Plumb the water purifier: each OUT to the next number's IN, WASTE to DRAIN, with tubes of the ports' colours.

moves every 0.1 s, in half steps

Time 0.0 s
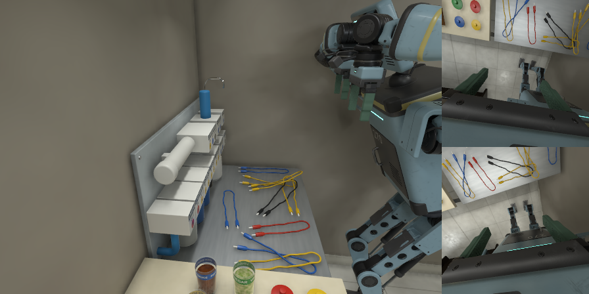C521 R614544487500600499522501598110e628509561 L595544419500600500522500598110e639507358

hold
B500501500
B501504500
B502508501
B504512502
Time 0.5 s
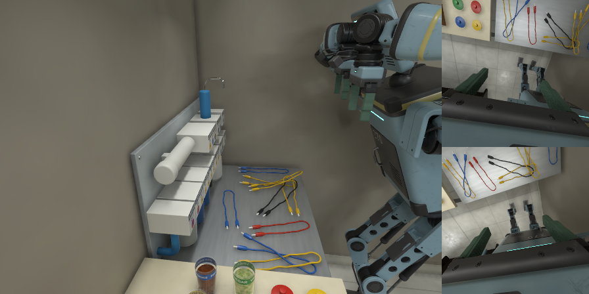C521 R613544486500600499522501598110e627509559 L595544418500600500522500598110e638507356

B505516502
B506519502
B506522502
B507525503
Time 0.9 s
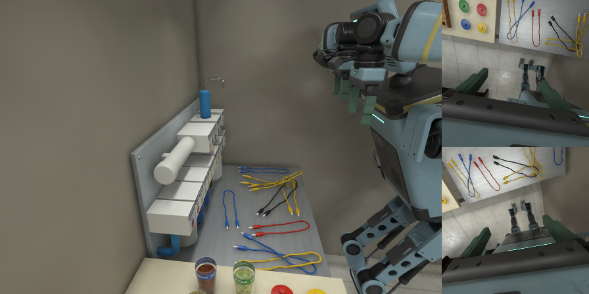C521 R609544478500600499521501598110e622509551 L591544410500600500521500598110e635507349

B508529503
B509531503
B510533504
B510535504
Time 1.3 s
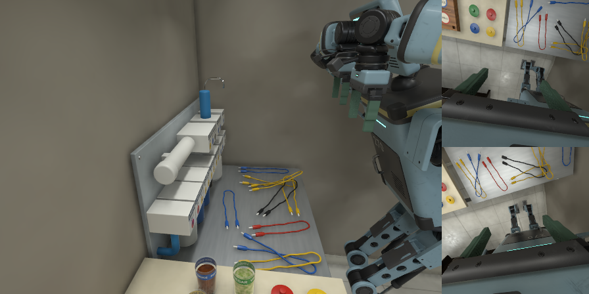C521 R602544464500600499520501598110e615509538 L585544397500600500520500598110e630507336

B511536504
B511537504
B511538504
B511539504
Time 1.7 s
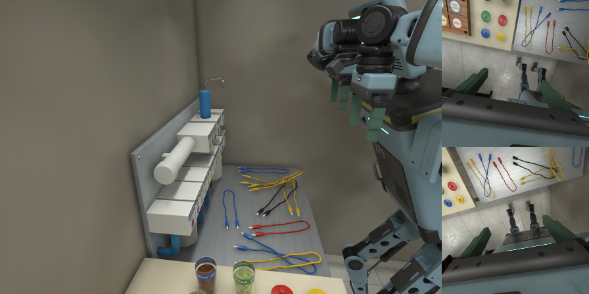C521 R594544449500600499519501598110e606509523 L578544381500600500519500598110e623507321

B511539504
B511538505
B511536504
B510535504
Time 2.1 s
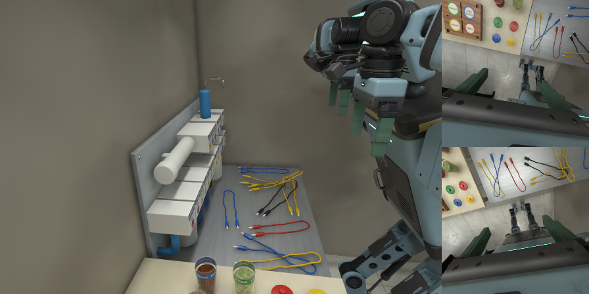C521 R586544432500600500517501598110e597509506 L570544364500600500518500598110e617507305

B509533504
B509531504
B509529503
B508527503
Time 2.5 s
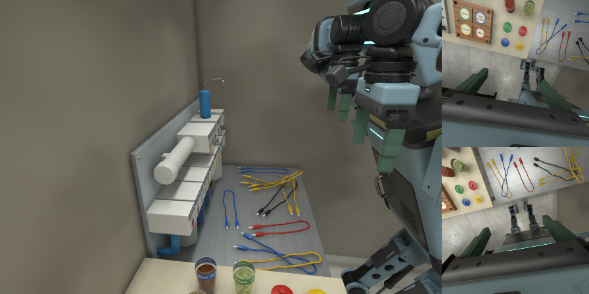C521 R580544418500600499516501599110e589509493 L565544350500600500517500599110e612507291

B507523502
B506520502
B505516502
B503513502
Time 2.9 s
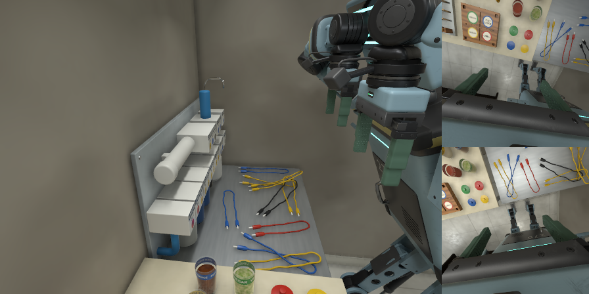C521 R575544409500600500516500599110e585509484 L561544341500600500516500599110e608507282

B502509501
B501505500
hold
hold
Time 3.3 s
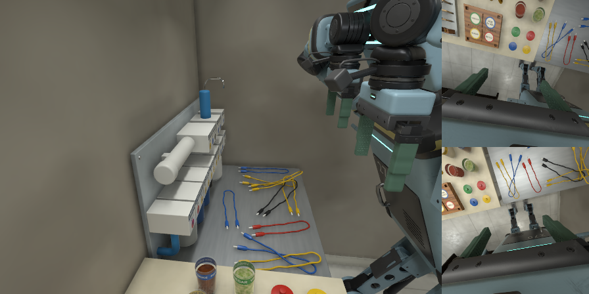C521 R574544407500600500516500599110e584509481 L560544338500600500516500599110e607507280

hold
hold
hold
hold
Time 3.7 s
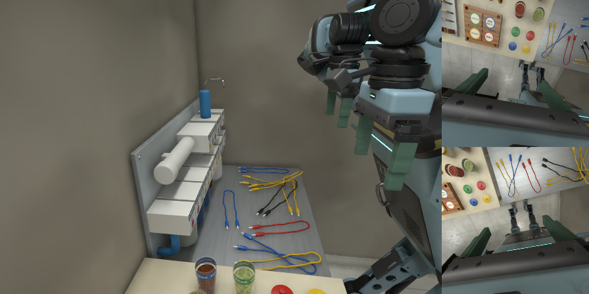C521 R574544407500600499516501599110e584509481 L560544338500600500516500599110e608507280

R502502498498500498500
R505502495495502495500
R507504491491506493500
R510506487487508490500
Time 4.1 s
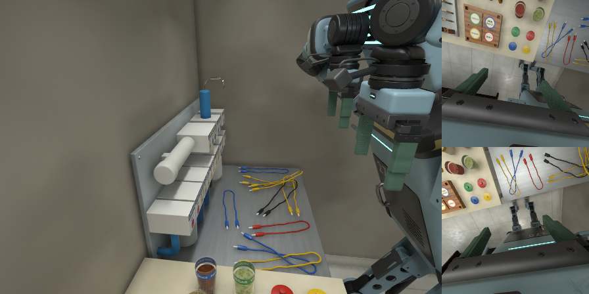C521 R575544406503600496518504598110e583510482 L560544338500600500516500599110e607507280

R515508482484508486500e496508512
R518508476481512481500e496510514
R520506473479516477500e493516517
R522504471476518472500e489522519
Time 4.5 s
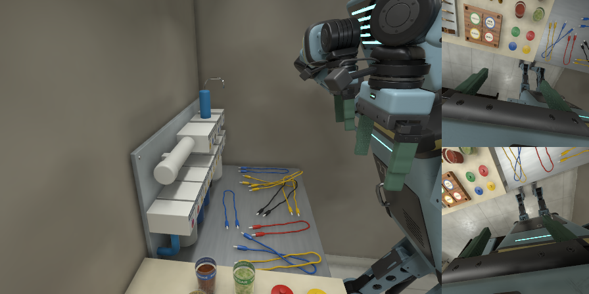C521 R579546401516597481528514595110e582512485 L560544338500600500516500599110e607507280

R525498467472520470500e491522523
R528492464471524463500e490526527
R526486463470530459500e488530525
R522478463470532453500e488534527
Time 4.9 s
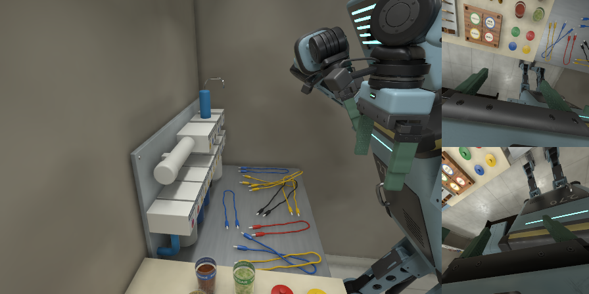C521 R585544393534584457549523584110e580518490 L560544338500600500516500599110e607507280

R516468462469534449500e489536531
R507462463470538443500e491538533
R497454467471542437500e493542535
R484450473471544433500e495544536
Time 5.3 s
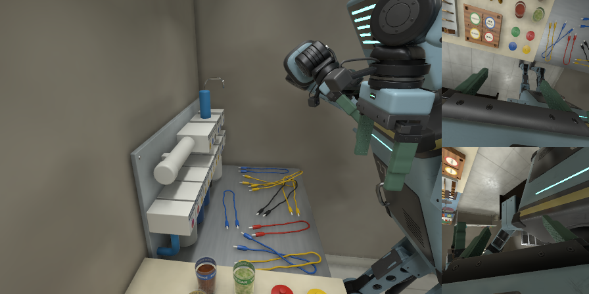C521 R586536385547553429578511561110e578526497 L560544338500600500516500599110e607507280

R467448477474544429500e496546538
R452450485475546424500e497544532
R434454492478546418500
R419464502480548414500
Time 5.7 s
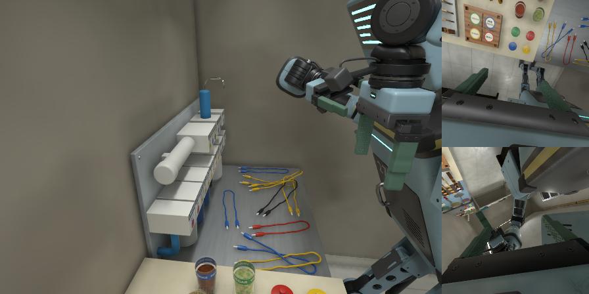C521 R576525382537512408590470532110e577536505 L560544338500600500516500599110e608507280

R405480512480548412500
R394496523483548411500
R386516532485546409500
R385536540485546407500
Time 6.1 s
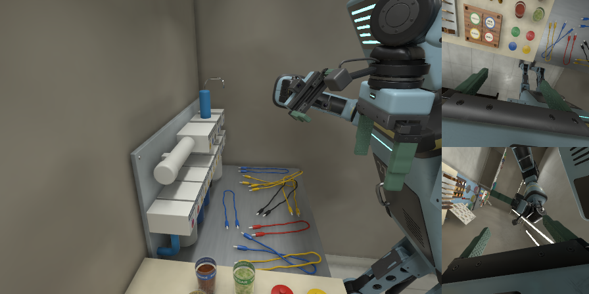C521 R553524387501486401558419512110e579547512 L560544338500600500516500599110e608507280

R388560548487546407500
R395584557489546407500
R406602563491546408500e520544531
R423618568493544410500
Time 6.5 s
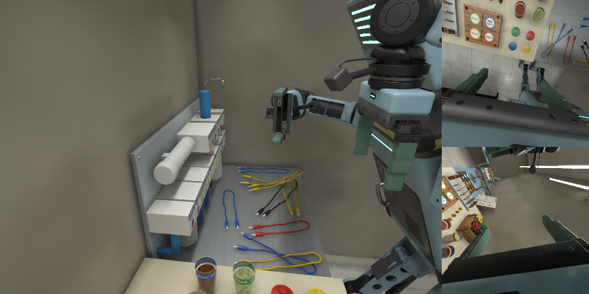C521 R530541399458492409494401511110e582557519 L560544338500600500516500599110e608507280

R441632570497542413500
R461638573498542417500
R481642572500542419500e523536522
R500642571503540424500e521536519
